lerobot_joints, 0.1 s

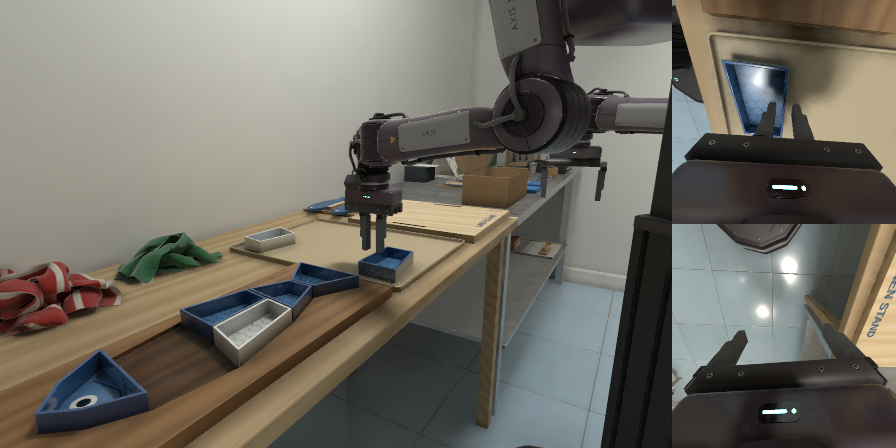R joints -11 1 0 107 13 -96 30, 392 -246 109, 0 0 -100, 68 73 0, 110. L joints -20 -6 24 107 -34 -85 -41, 316 311 53, 0 0 -100, 77 64 0, 22. Torso joints 836. Base. Camera -477 589 314, 94 -24 -25, -25 -97 -3
{"right_j1.pos": -11.0, "right_j2.pos": 1.4, "right_j3.pos": -0.1, "right_j4.pos": 107.3, "right_j5.pos": 13.3, "right_j6.pos": -96.4, "right_j7.pos": 30.4, "right_grip.pos": 100, "left_j1.pos": -20.1, "left_j2.pos": -5.8, "left_j3.pos": 24.0, "left_j4.pos": 106.6, "left_j5.pos": -34.0, "left_j6.pos": -85.0, "left_j7.pos": -41.1, "left_grip.pos": 20, "t1.pos": 836.0, "forward.pos": 0.0, "left.pos": 0.0, "turn_left.pos": 0.0}

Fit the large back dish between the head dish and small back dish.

{"right_j1.pos": -11.0, "right_j2.pos": 1.4, "right_j3.pos": -0.1, "right_j4.pos": 107.3, "right_j5.pos": 13.3, "right_j6.pos": -96.4, "right_j7.pos": 30.4, "right_grip.pos": 100, "left_j1.pos": -20.5, "left_j2.pos": -3.3, "left_j3.pos": 22.1, "left_j4.pos": 103.5, "left_j5.pos": -32.7, "left_j6.pos": -81.8, "left_j7.pos": -39.9, "left_grip.pos": 20, "t1.pos": 836.0, "forward.pos": 0.0, "left.pos": 0.0, "turn_left.pos": 0.0}
